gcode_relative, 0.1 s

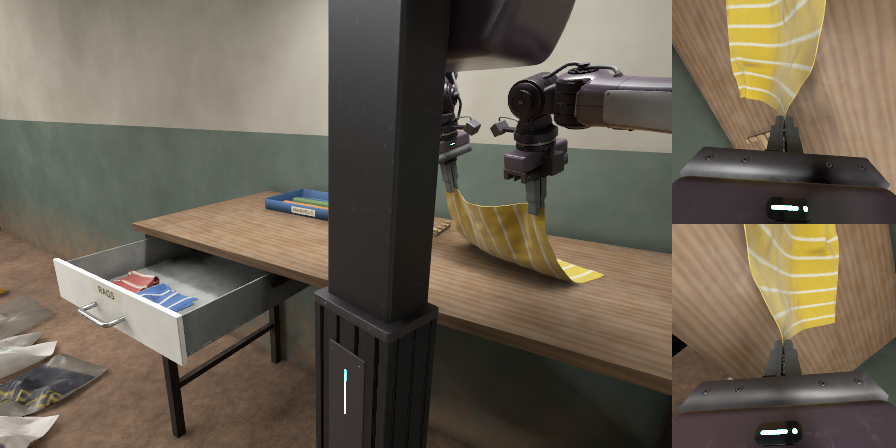R 250 -73 1022, 27 -3 -96, 93 -24 27, 2. L 309 153 1021, 25 -10 -96, -93 24 -26, 2. Base. Camera -515 -378 1202, 62 73 -28, 76 -65 0

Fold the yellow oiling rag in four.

T1 G91 G1 X-7.4 Y2.0 Z0.0 A0.1 B0.2 C0.0 S0.4
T2 G91 G1 X-7.3 Y1.9 Z0.3 A0.1 B0.4 C0.0 S0.0
